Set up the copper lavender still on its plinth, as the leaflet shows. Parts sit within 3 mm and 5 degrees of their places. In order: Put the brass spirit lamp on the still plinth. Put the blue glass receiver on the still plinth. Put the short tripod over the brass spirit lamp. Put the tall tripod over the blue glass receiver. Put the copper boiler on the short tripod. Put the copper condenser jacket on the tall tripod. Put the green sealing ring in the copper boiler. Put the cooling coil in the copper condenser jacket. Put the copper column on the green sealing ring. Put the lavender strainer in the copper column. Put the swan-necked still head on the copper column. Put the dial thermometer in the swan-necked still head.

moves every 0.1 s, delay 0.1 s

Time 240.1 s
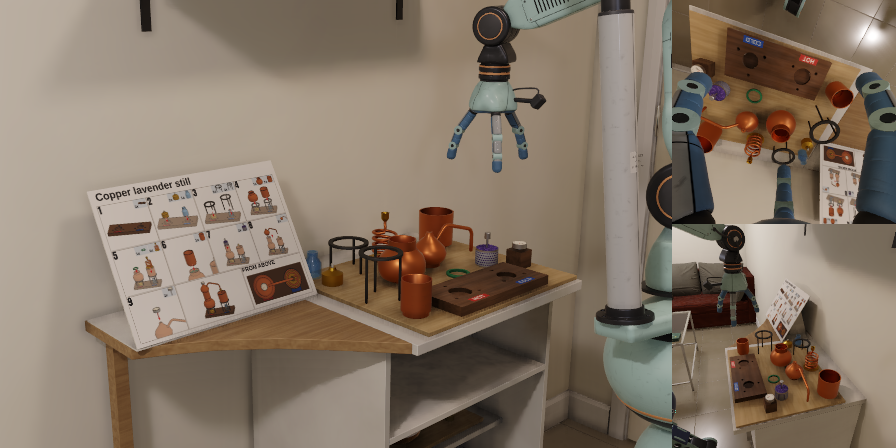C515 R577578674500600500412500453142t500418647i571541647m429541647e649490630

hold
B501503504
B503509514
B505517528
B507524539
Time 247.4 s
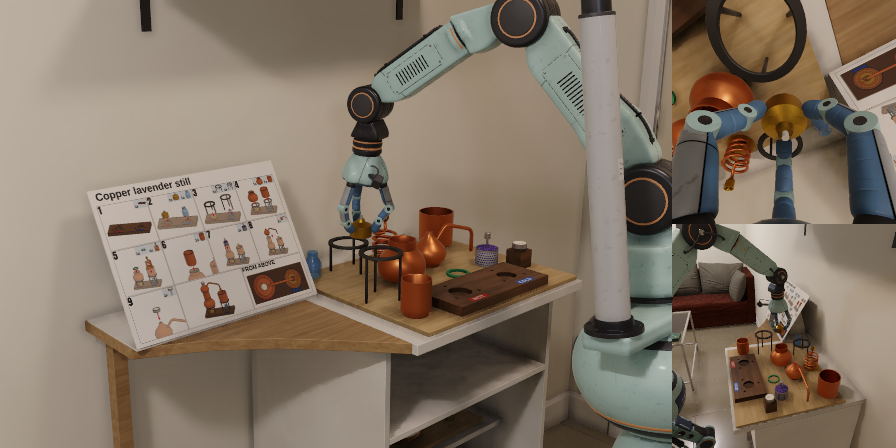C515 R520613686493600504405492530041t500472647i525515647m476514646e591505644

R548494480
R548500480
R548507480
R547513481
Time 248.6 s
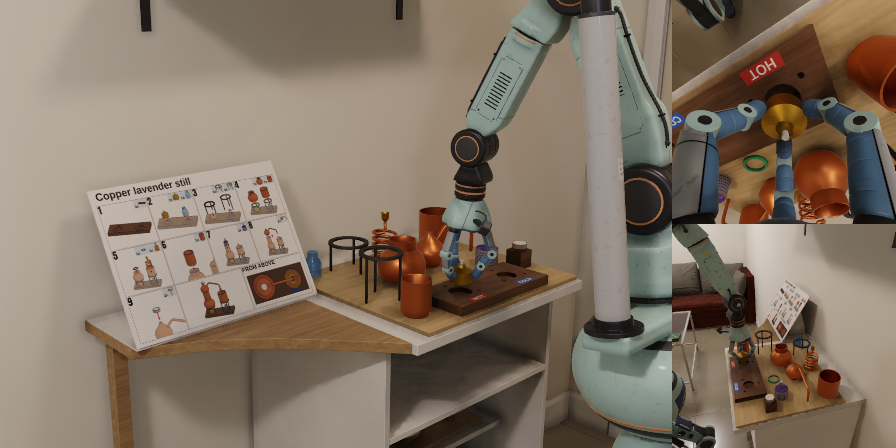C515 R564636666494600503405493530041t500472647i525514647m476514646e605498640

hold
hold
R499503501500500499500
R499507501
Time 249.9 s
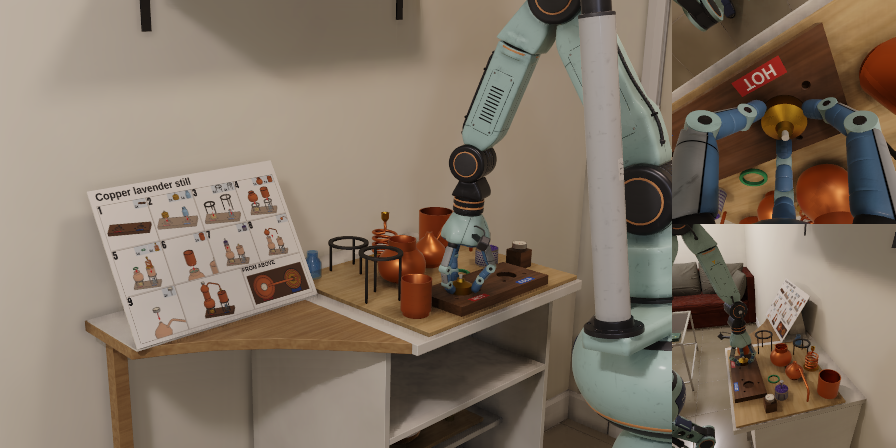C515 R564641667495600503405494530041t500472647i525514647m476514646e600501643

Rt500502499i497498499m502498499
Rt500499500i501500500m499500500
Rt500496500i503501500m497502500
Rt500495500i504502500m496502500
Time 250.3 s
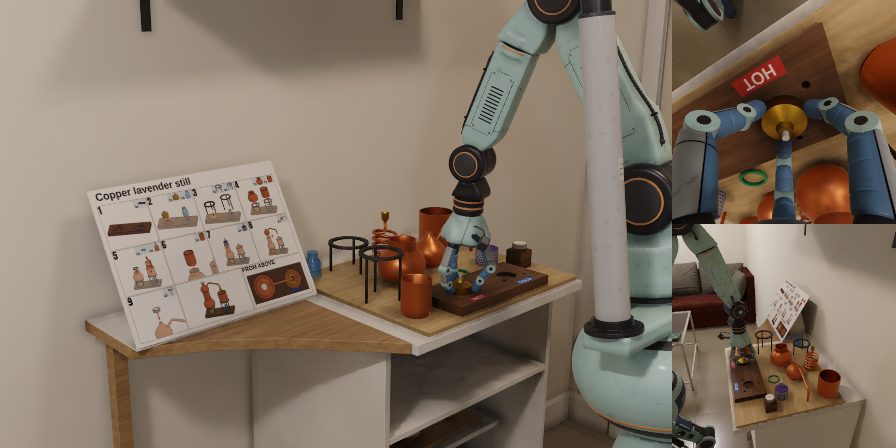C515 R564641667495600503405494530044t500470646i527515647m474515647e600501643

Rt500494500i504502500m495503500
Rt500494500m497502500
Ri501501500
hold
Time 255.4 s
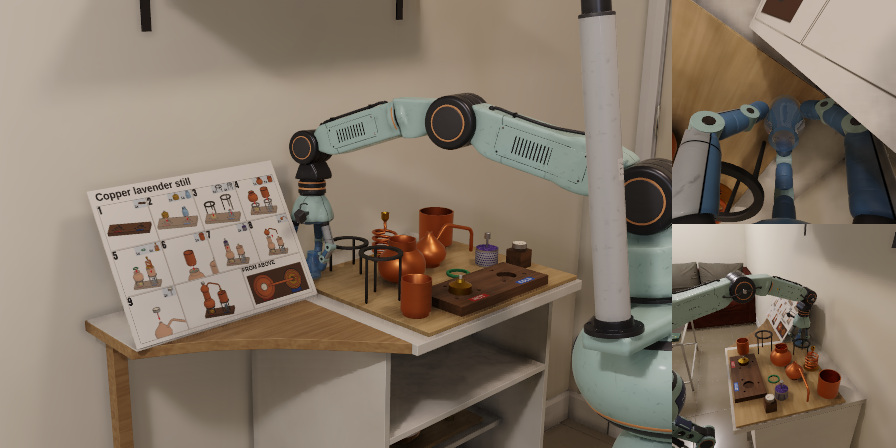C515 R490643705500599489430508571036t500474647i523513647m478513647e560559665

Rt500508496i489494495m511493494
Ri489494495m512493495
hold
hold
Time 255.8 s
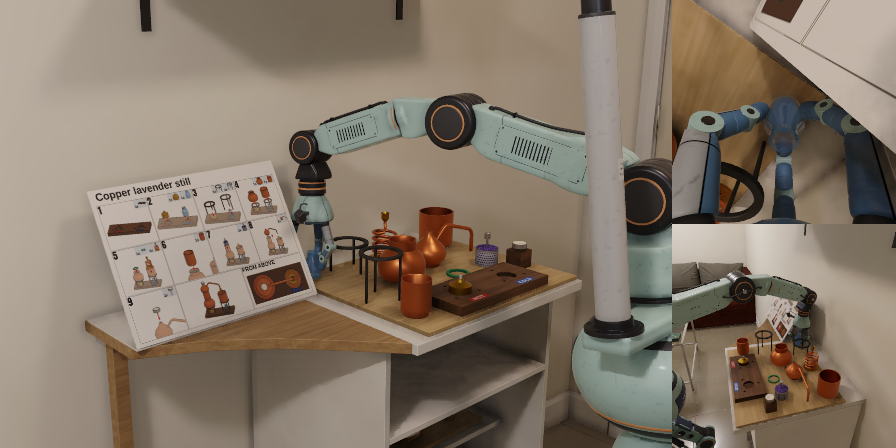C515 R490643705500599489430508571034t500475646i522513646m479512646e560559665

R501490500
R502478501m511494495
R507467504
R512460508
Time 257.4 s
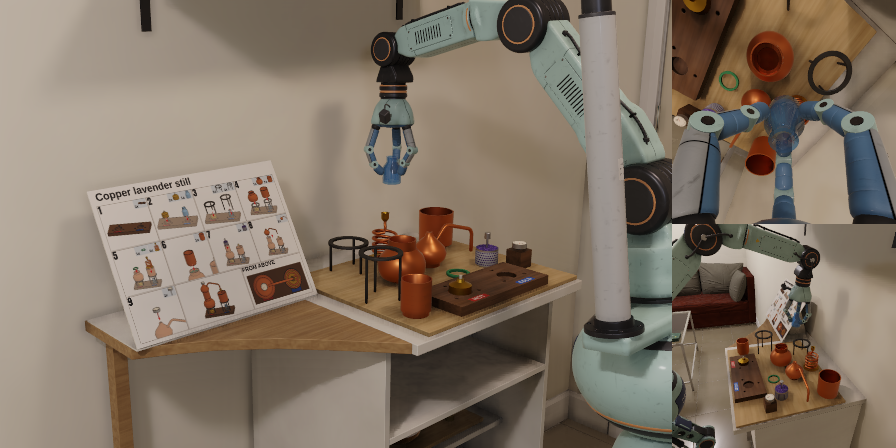C515 R538591716499599489430507571034t500475646i522513646m479512646e595511659

R549486494
R548491491
R548497487
R548502485
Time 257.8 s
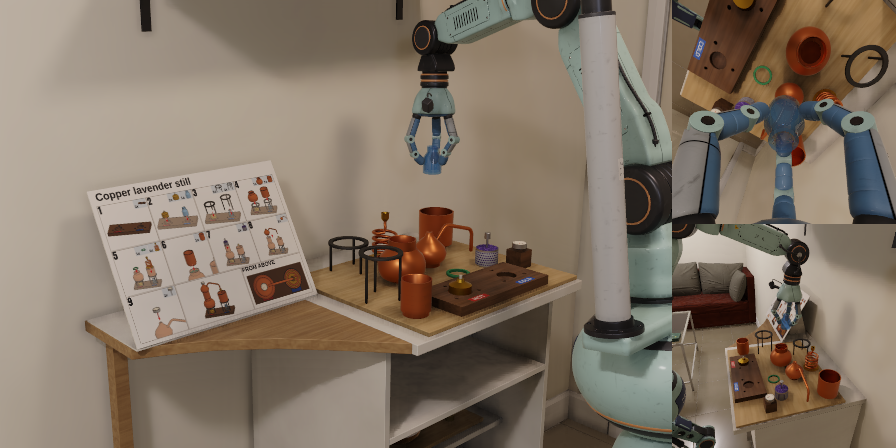C515 R560587712499599489430507571034t500475646i522513646m479512646e608500649

R546509482
R542515480
R538522479
R535529479
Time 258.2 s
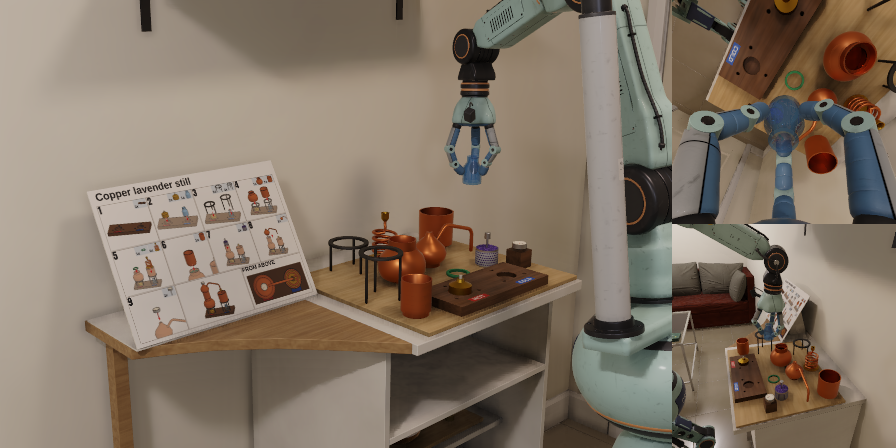C515 R578593703499599489430507571034t500475646i522513646m479512646e617494640

R530535480
R524540482
R518543486
R514546488
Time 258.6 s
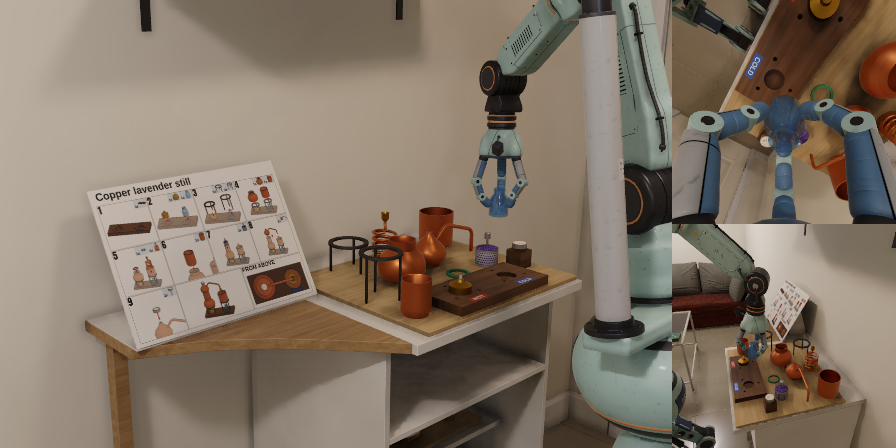C515 R589611695500599489430508571034t500475646i522513646m479512646e618494639

R510547491
R506545494
R503538496
R501527498
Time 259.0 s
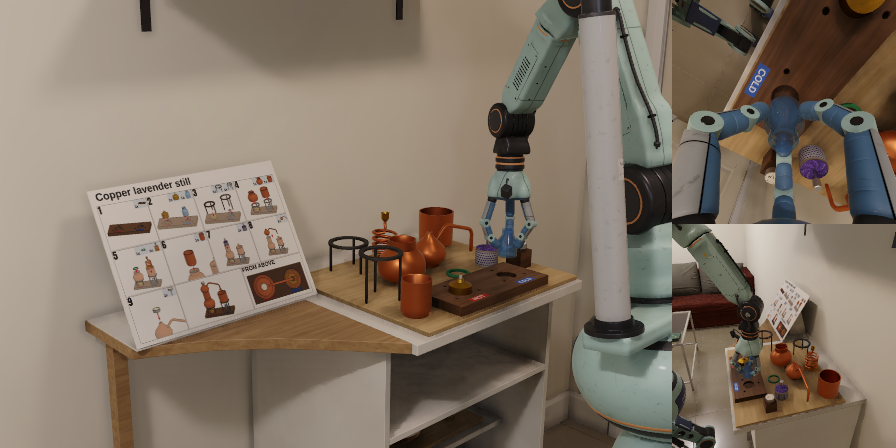C515 R592630691500599489430508571034t500475646i522513646m479512646e613499649

R501515499
Ri490493496m511495496
hold
hold
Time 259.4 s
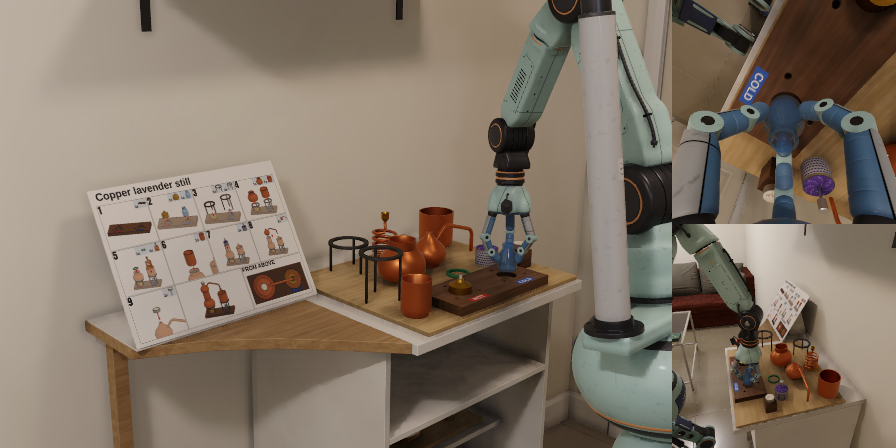C515 R593634691500599489430508571034t500475646i523512646m479513646e612500652

R500504501501500501500
R500509501t500505498i493496497m507496497
R500509500
R500508500
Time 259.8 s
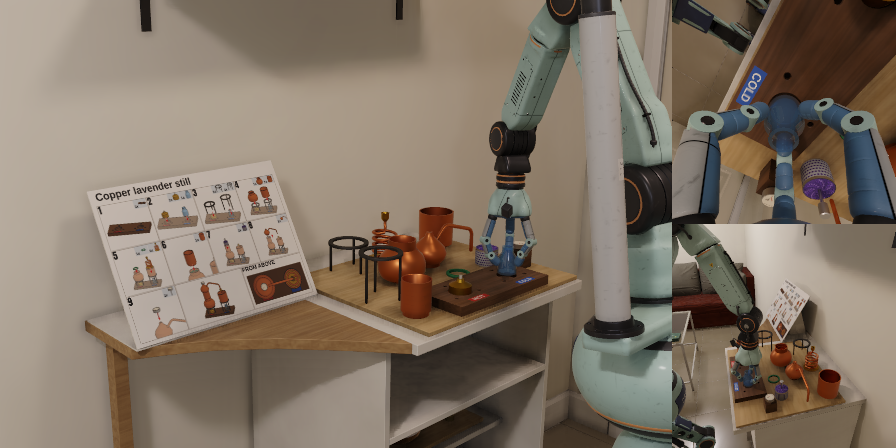C515 R593637692499599490430507571035t500475646i523512646m479513646e611501654

R500507500
R500506500
R500504500
hold
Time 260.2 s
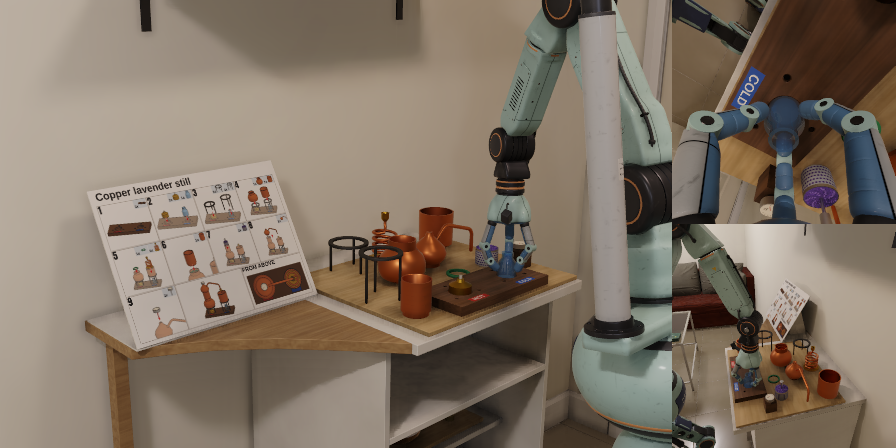C515 R593640692499599490430507571035t500475646i523512646m479513646e610503656

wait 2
Ri492497497
R500501501t500504499i494498498m505497498
Rt500501500i498499500m502499500
Rt500499500i501500500m499501500
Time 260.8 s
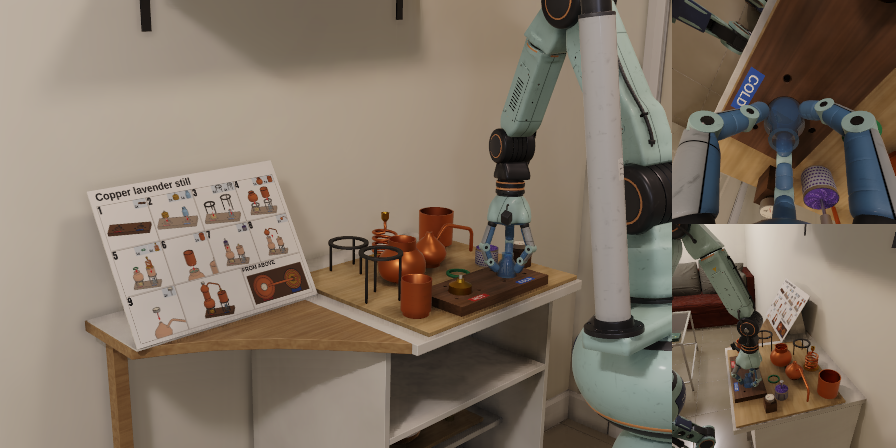C515 R593640692499599490430507571036t500474646i523513646m478513647e610503656

Rt500497500i503501500m497502500
Rt500496500i504502500m496502500
Rm497502500
Ri502501500m497502500
Rt500499500i500501500
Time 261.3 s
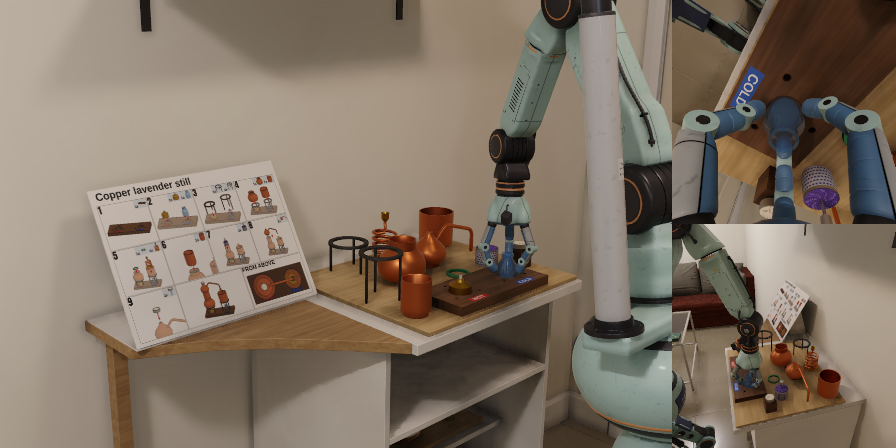C515 R593640692499599490430507571045t500470646i527514647m474515647e610503656

Rt500499500i500501500m498501500
hold
Rt500499500
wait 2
R501489500t500488500i511507500m490506500
R500477500t500476500i521513500m479512500
R494467501501500500500t500476500i521513500m479512500
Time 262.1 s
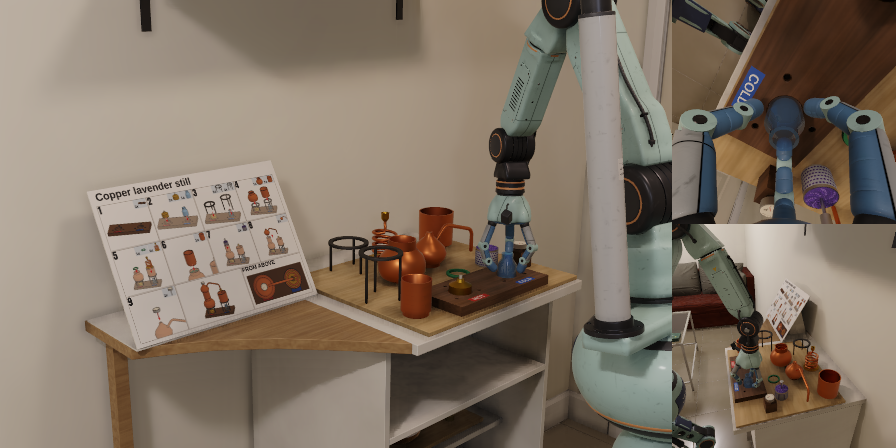C515 R593637692499599490430507571058t500462647i532518647m468519647e612500653

R486462504
R471469508501500500500
R458479512501500500500t500498500
R451487514501500500500
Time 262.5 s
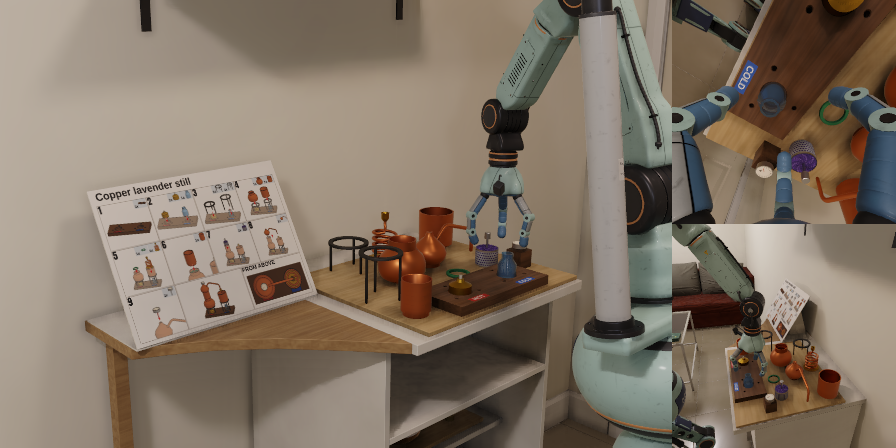C515 R584622694499600492430505571098t500443646i549529647m451529647e612498646

R450491514501500500500i501500500m499500500
R449494514502500500500
R449495514
R450497514501500501500
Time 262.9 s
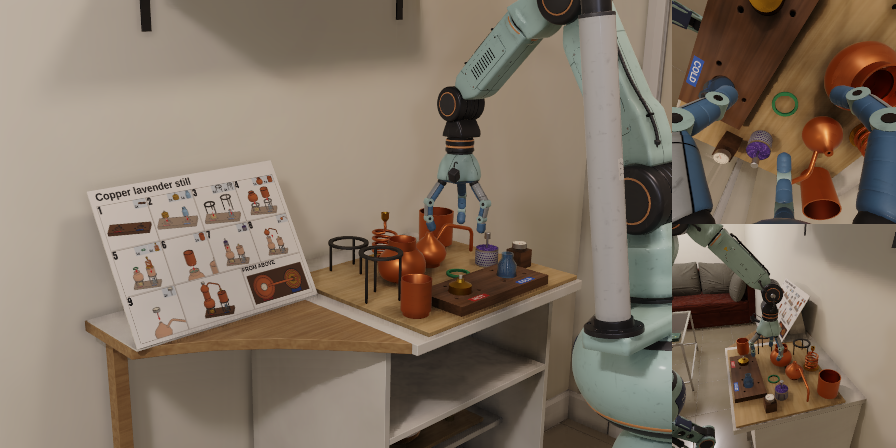C515 R561618701501600494430505571099t500442647i550529647m450529647e603503652

R449499514502500501500
R449500514
R449501514502500501500
R449503514502500501500
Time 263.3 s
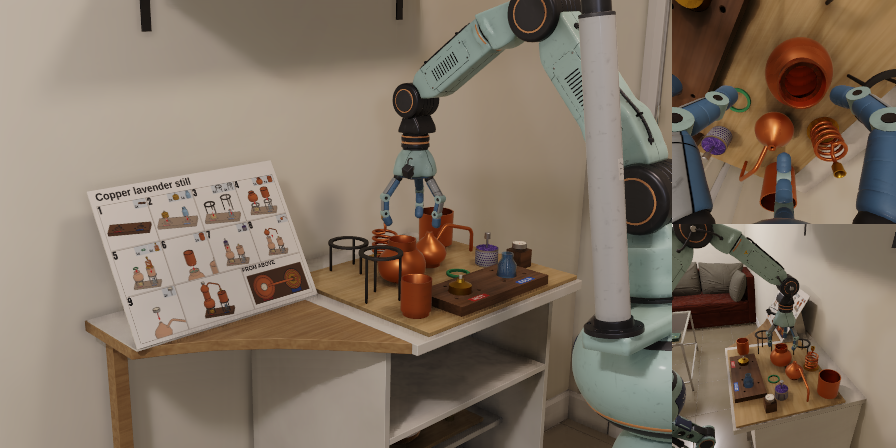C515 R539618708501600496430503571099t500442647i550529647m450529647e590513658

R450506514502500501500
R452509513502500501500
R455512512502500501500
R467515509502500501500
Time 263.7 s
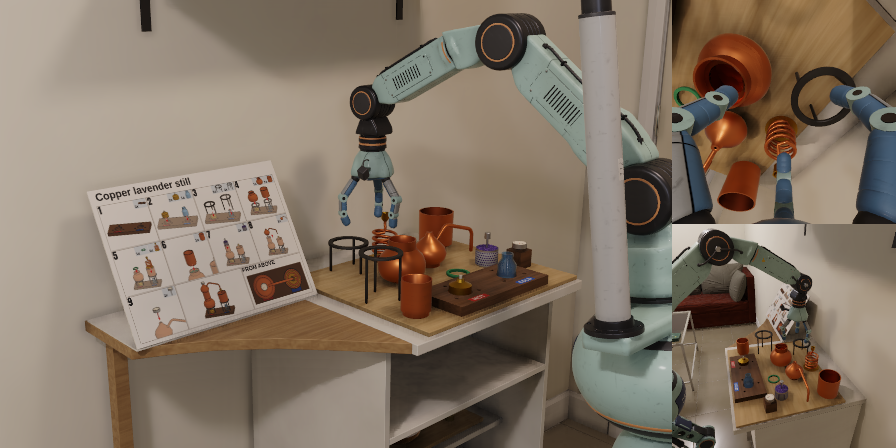C515 R517621714501600498430502572099t500442647i550529647m450529647e577528664

R480516506
R492510503
hold
hold
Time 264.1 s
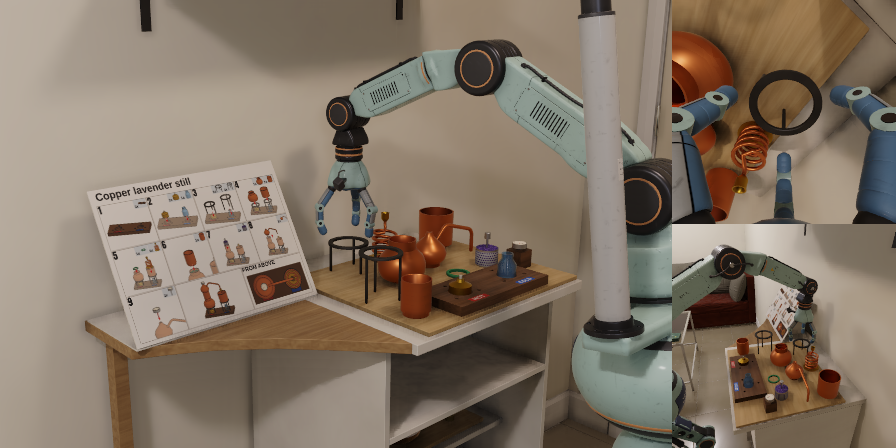C515 R510626717500600499430501572099t500442647i550529647m450529647e573534665

hold
hold
hold
R500509500
R500517500t500501500
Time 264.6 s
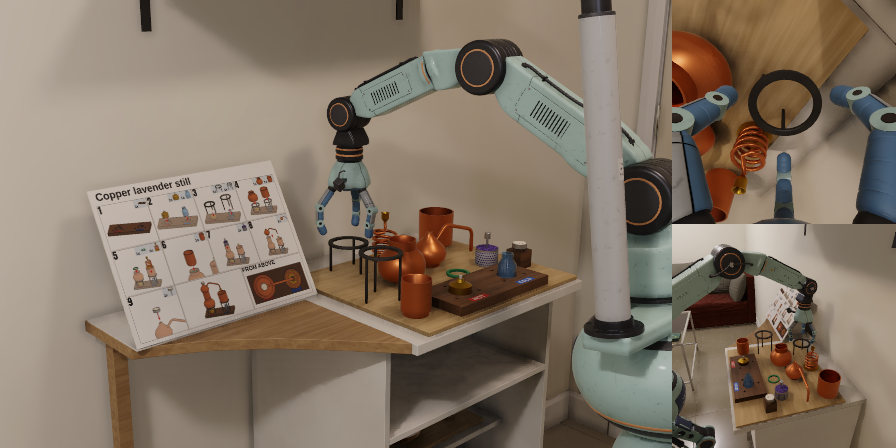C515 R510626717500600500430500571099t500442647i550529647m450529647e573534665

R499518500t500505500i495497500m505497500
R500514500t500503500i498499500m502499500
R500508500t500503500i496498500m504498500
Rt500498500i499500500m500500499
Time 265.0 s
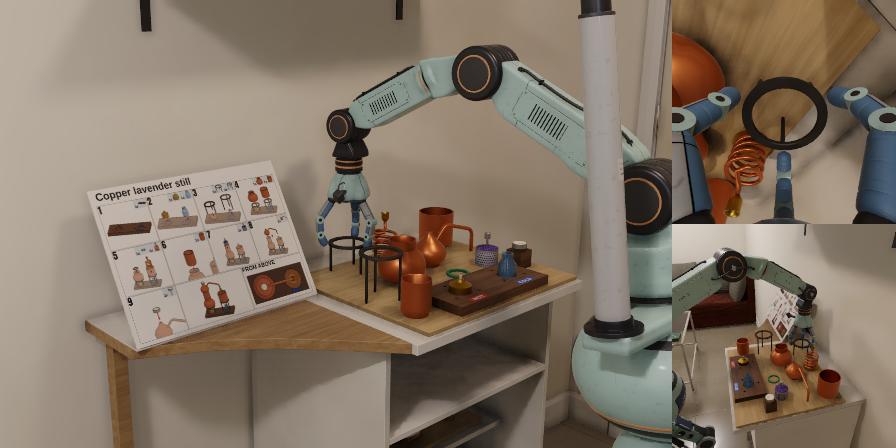C515 R510633717500600499430500571093t500446647i547527647m453527647e572537666

Rt500502500i495497500m505497500
Rt500504500
Rm505497500
Rt500505500i501500500m500501500
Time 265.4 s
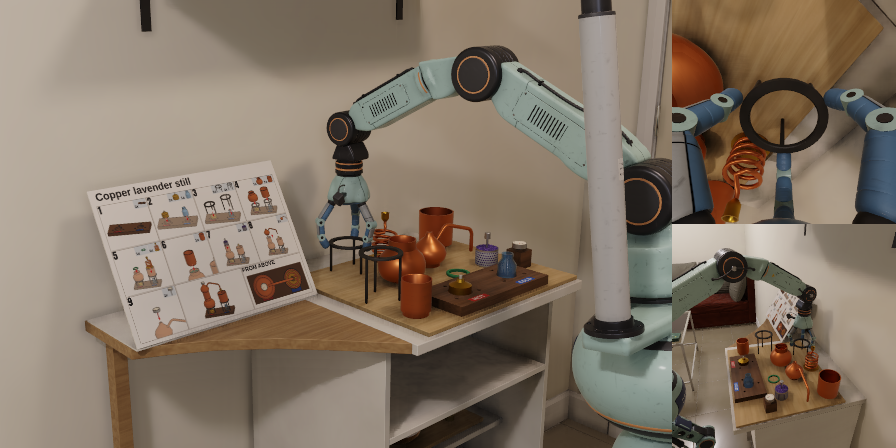C515 R510633717500600500430500571087t500449647i545526647m456526647e572537666

Rt500501500i497499500m502499500
Rt500505500i492496500m507496500
Rt500508499i487493498m512492498
Rt500509499i487492498m513492498
Ri488493498
Rm512494498
hold
Rm512494499
R500498500
R500490500501499500500
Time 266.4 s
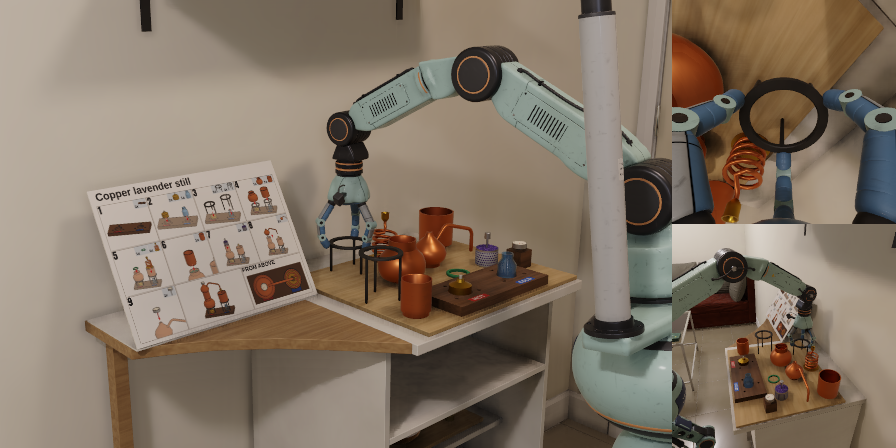C515 R510633717500600499430500571084t500449647i543525647m457524646e572537666

R501479499501498500500
R505467496500494500500
R509458493499491500500
R515457487500488500500
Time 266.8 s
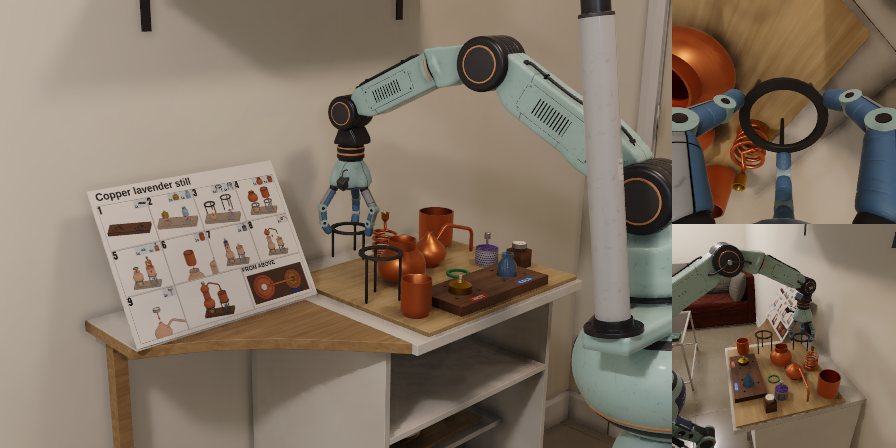C515 R512620715500600500424500565084t500449647i543525647m457524647e576529663

R521459481500486500500
R527466476500485499500
R531473473499484499500
R533479471499483499500
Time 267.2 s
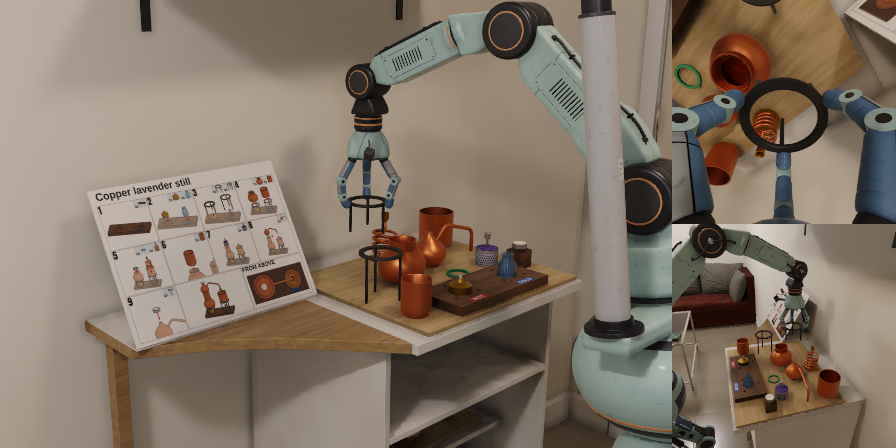C515 R523605705500600500411499546084t500449647i543525647m457524647e587512654

R534486470500483499500
R535491470500482500500
R535495469499482500500
R536499469499483499500
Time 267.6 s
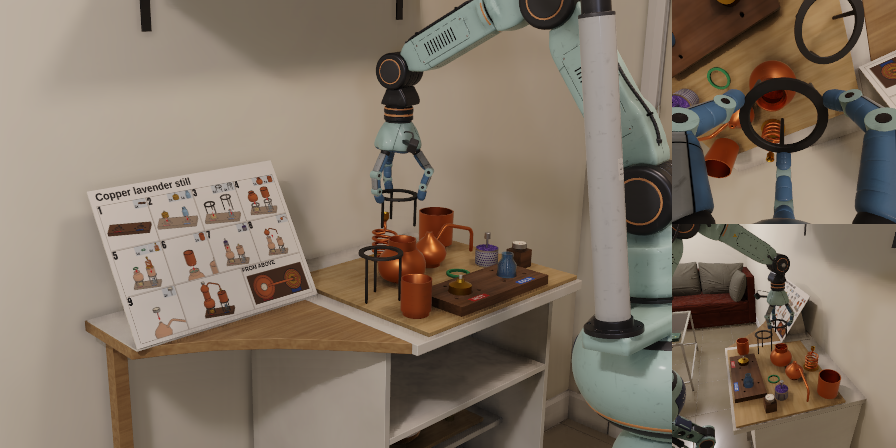C515 R538600691499600501402499521084t500449647i543525647m457524647e601500643

R535503469499483499500
R535508469499483499500
R536512469500484499500
R535519470500485499500
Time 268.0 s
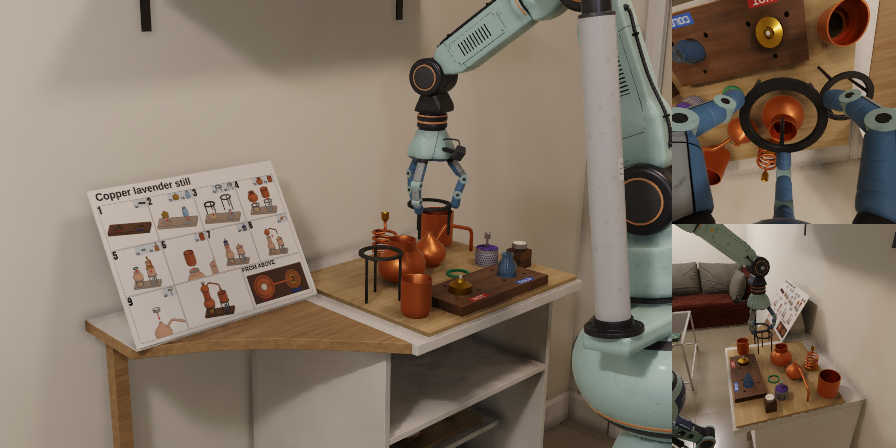C515 R553604677500600501400500495084t500449647i543525647m457524647e613494634

R531525473499486499500
R523533479499488499500
R515537487500491500500
R508533493500495500500
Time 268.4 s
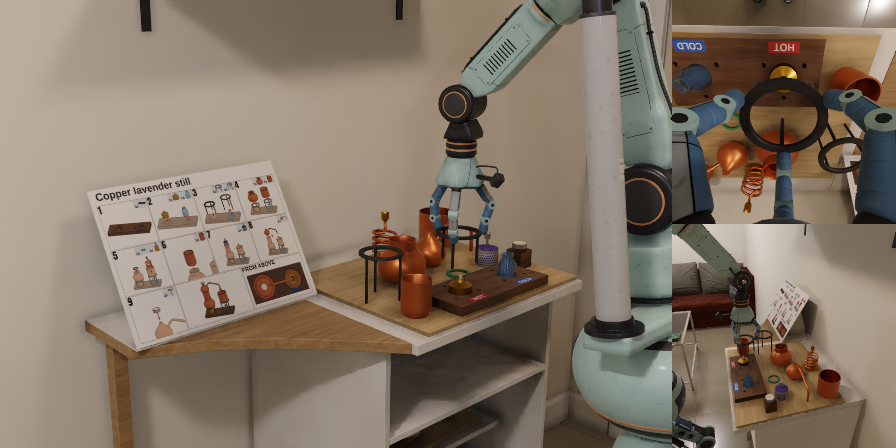C515 R563618667500600500403500477084t500449647i543525647m457524647e614493632

R503524498
R501513500
Rm512495498
hold
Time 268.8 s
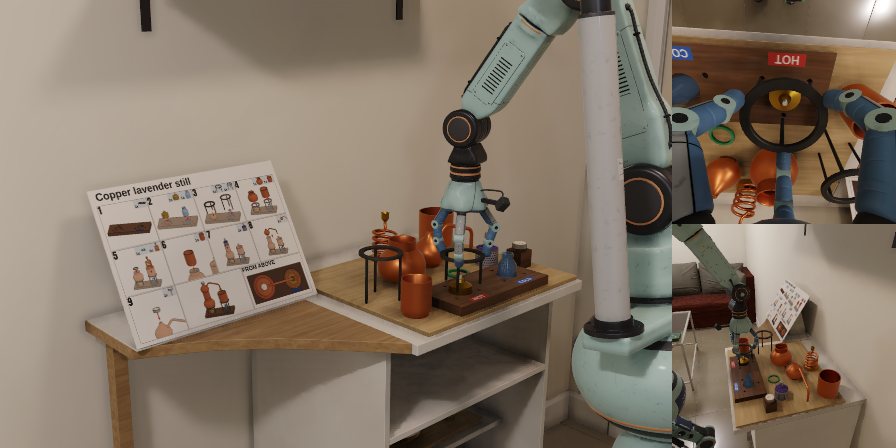C515 R564625667500600500403500475084t500449647i543525647m457524647e610495635

hold
R499503500
R499507499
R499508499
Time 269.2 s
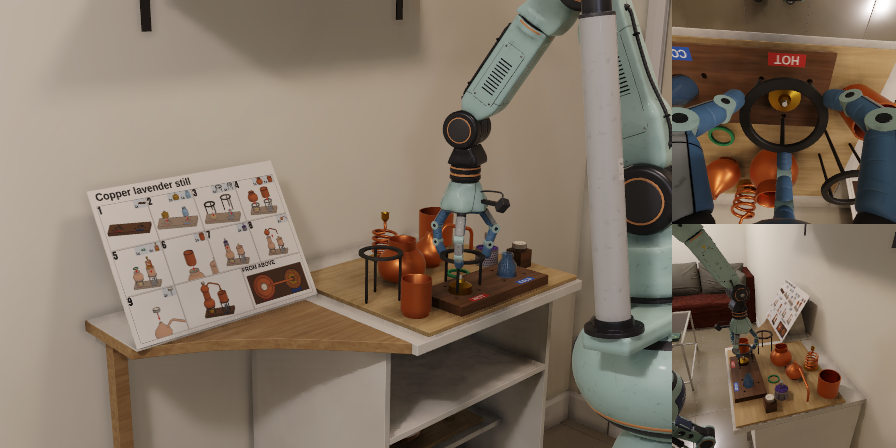C515 R564626667500600500403500476084t500449647i544525647m458525646e609495636

R500507500
R500507500
R500506500
R500503500
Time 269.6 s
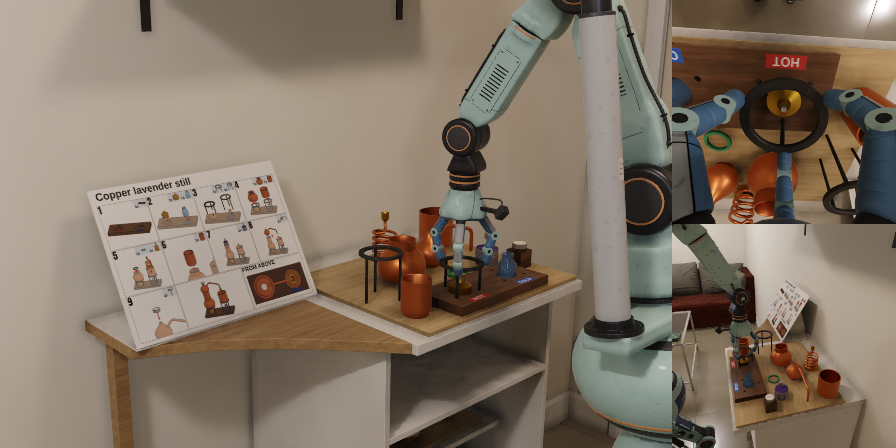C515 R564630666500600500403500476084t500449647i544525647m458525646e607496638

hold
hold
R500501500
R500502500t500507499i491495499m509495499
Rt500502500i497498500m503498500
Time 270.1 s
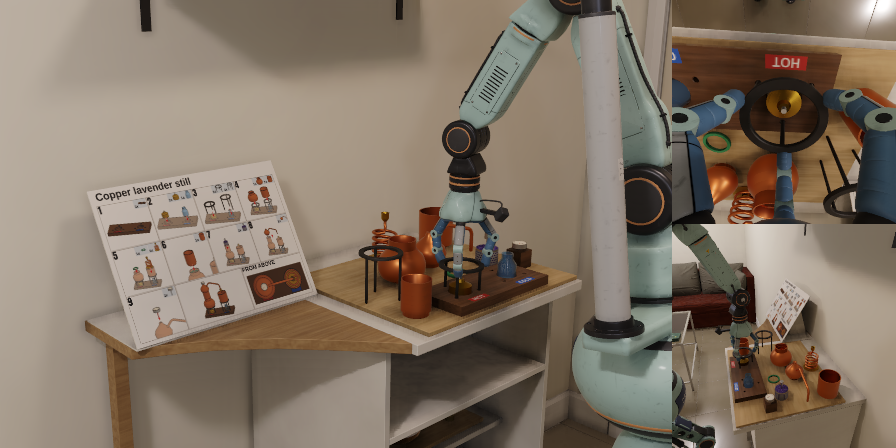C515 R564630666500600500403500476084t500449647i544525647m458525646e606497638

Rt500499500i501500500m499501500
Rt500497500i503501500m497502500
Rt500495500i504502500m496502500
Rt500495500i504503500m495503500
Rt500497500i502502500m497502500
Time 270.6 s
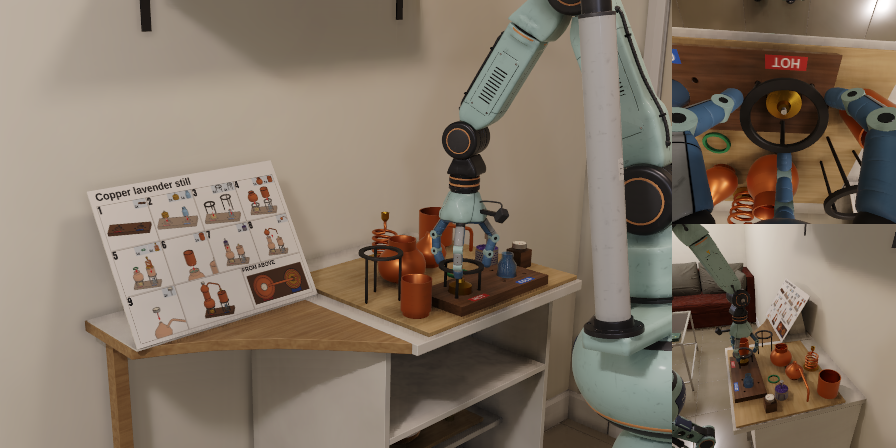C515 R564630666500600500403500476092t500445647i547526647m454527646e606497638

hold
hold
hold
R500491500t500498500i502501500m498501500
R498481501
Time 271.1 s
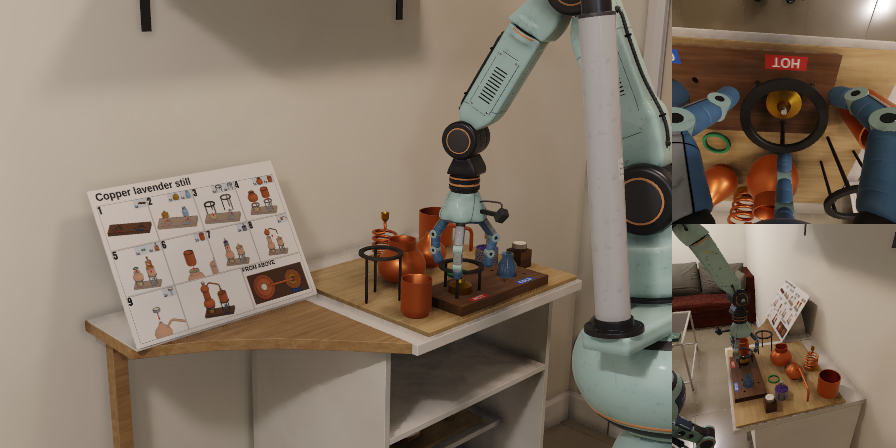C515 R564629667500600500403500476097t500443647i549528647m452528646e608496637

R488474501t500499500
R475472502
R463476503
R456482504
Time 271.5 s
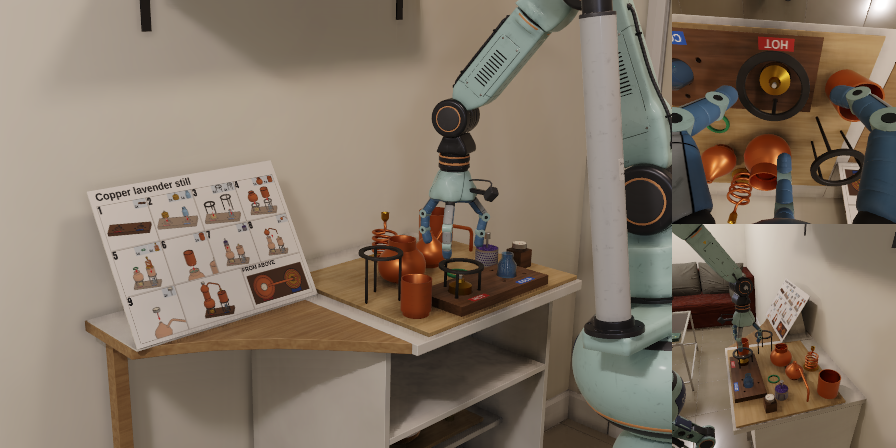C515 R554617668500600500403500476100t500442647i550529647m450529646e609495635

R453488505
R454493505
R454498505
R458503504
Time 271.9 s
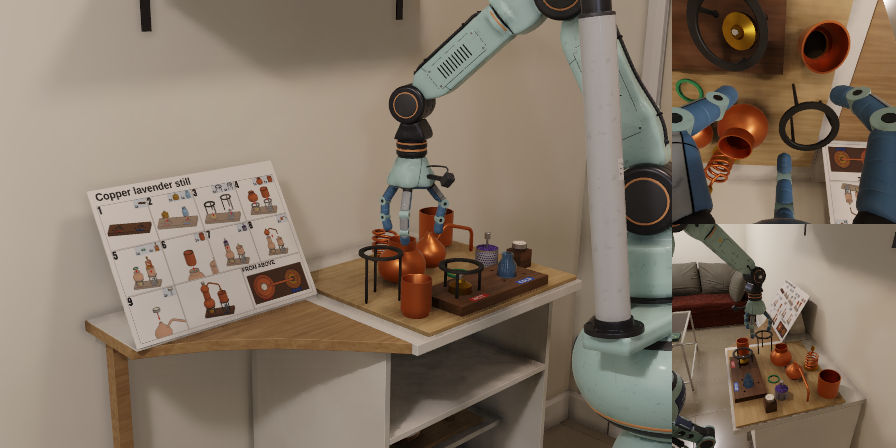C515 R534614670501600500403501476100t500442647i550529647m450529646e597501639

R469508503
R482510502
R492507501
hold
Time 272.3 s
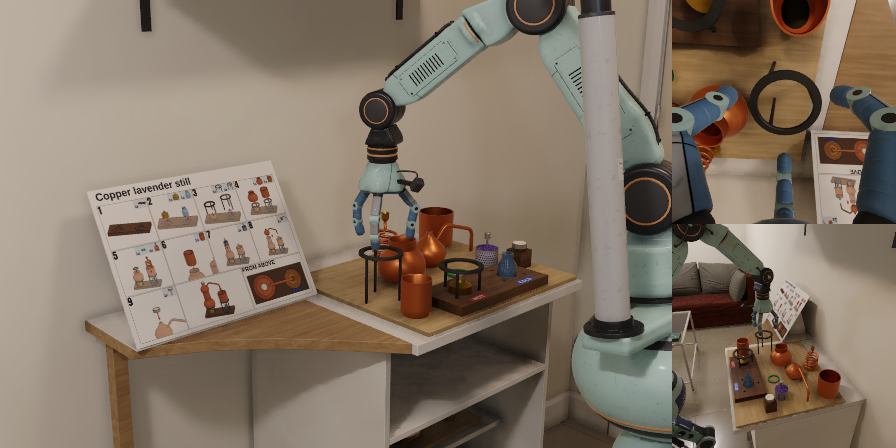C515 R524617671500600500403500476100t500442647i550529647m450529646e589505641

hold
R500500500
R500501500
R500509500
R501516500t500501500i499500500m501499500
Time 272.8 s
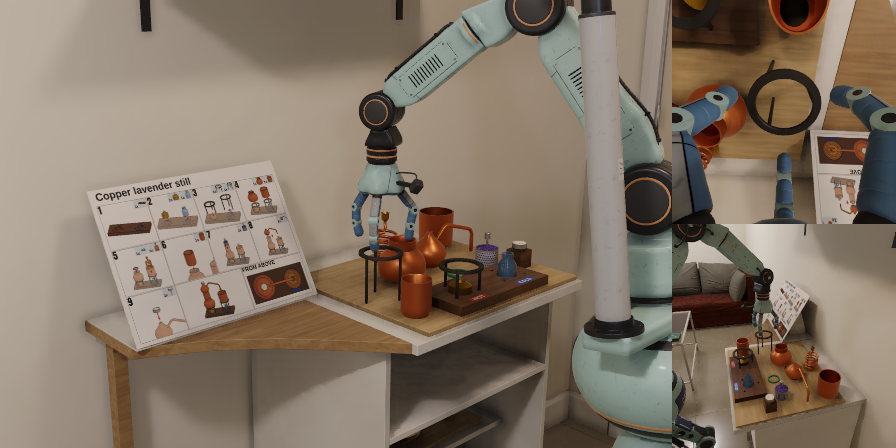C515 R524618671500600500403500476100t500442647i550529647m450529646e589506642

R500517500t500505500i495497500m505497500
R500514500t500503500i498499500m502498500
R501508500t500504500i496498500m504497500
Rt500499500i501500500m499500500
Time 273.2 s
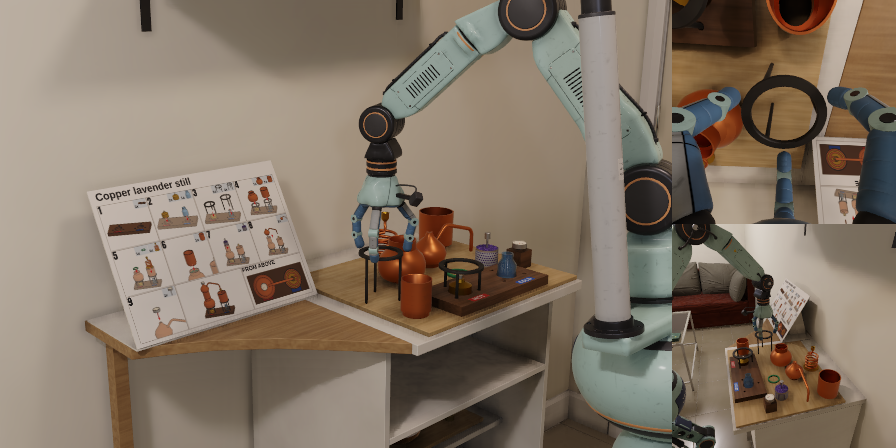C515 R524625671500600500403500476093t500445647i547527647m453527646e587508643

R500500500t500499500
Rt500502500i496498500m505498500
Rt500504500m505498500
Rt500505500
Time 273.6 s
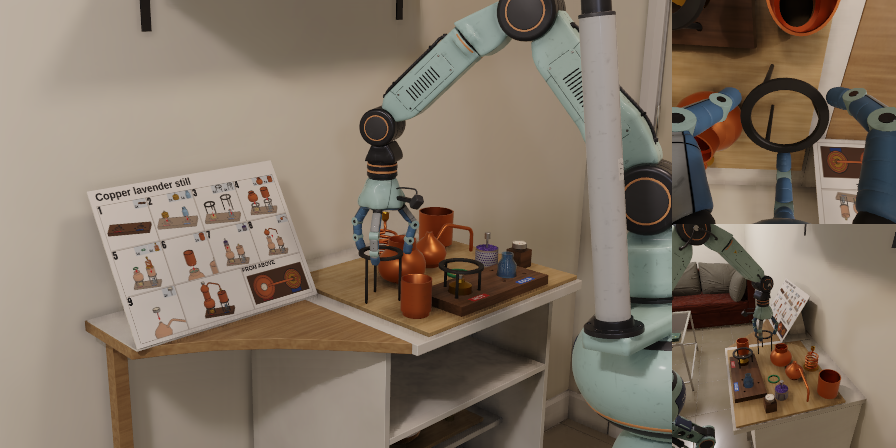C515 R524625671500600500403500476088t500447647i545526647m455526647e587508643

Rt500505500i500501500m499500500
Rt500501500i498499500m502499500
Rt500504500i494496500m507496500
Rt500507500i489493499m512493499
Rt500509499i487492498m514492498
Ri487493498m513493498
hold
Ri488494499
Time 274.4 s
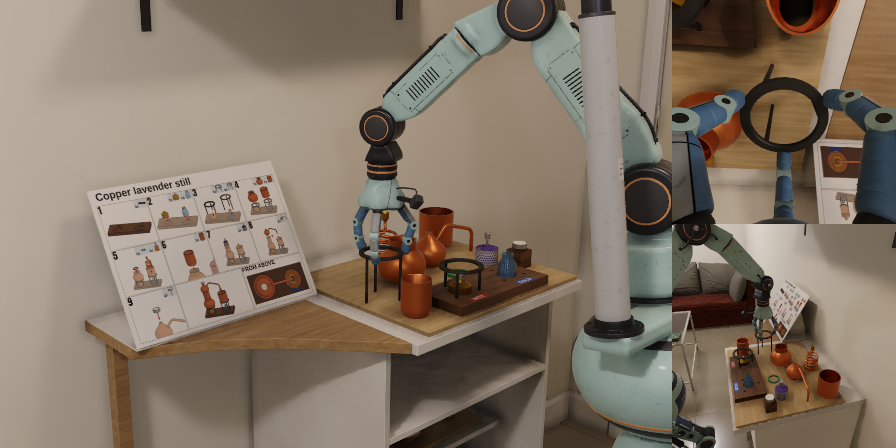C515 R524625671500600500403500476084t500450647i544525647m457525647e587508643

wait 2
R500491500500499500500
R502480501500498500500
R508469502500497500500
R516462505500495500500
